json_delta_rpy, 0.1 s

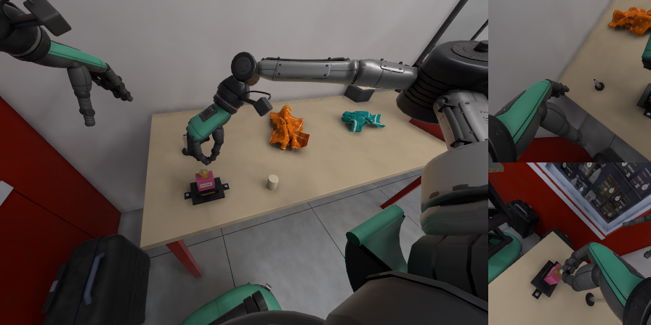R 444 -105 154, 0 0 -100, -3 100 0, 4, tips 16 37 124, 24 55 126, 6 57 125, -10 42 56, -22 41 51. L 585 76 256, 0 1 -100, -82 57 0, 96, tips 15 12 123, 21 -106 124, 4 -106 125, -13 -107 122, -28 -104 102. Camera 139 -38 459, 60 -34 -72, -44 -90 6

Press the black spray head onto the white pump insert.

{"right": {"position": {"x": 1.5, "y": 3.2, "z": -4.5}, "rotation": {"roll": 0.1, "pitch": 0.0, "yaw": 0.6}, "grip": 0.00}}
